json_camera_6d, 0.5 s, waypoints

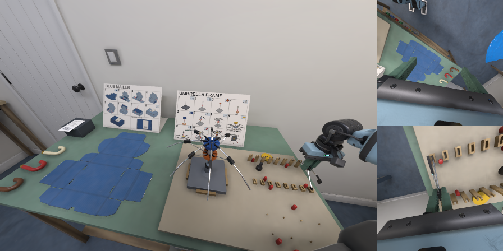R 514 183 547, -2 81 59, -99 -11 13, 8. L -513 7 102, 0 81 59, -98 13 -17, 110. Base. Head -12 36. Camera 1358, 0 -81 -59
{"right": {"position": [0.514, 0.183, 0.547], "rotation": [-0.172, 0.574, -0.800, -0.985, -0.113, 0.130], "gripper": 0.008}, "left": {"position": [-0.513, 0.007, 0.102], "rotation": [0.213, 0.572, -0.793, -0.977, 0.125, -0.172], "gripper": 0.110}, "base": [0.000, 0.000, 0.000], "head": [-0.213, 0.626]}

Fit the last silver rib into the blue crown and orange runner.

{"right": {"position": [0.514, 0.160, 0.531], "rotation": [-0.163, 0.576, -0.801, -0.987, -0.101, 0.128], "gripper": 0.000}, "left": {"position": [-0.512, 0.007, 0.103], "rotation": [0.210, 0.574, -0.792, -0.978, 0.125, -0.168], "gripper": 0.110}, "base": [0.000, 0.000, 0.000], "head": [-0.209, 0.623]}
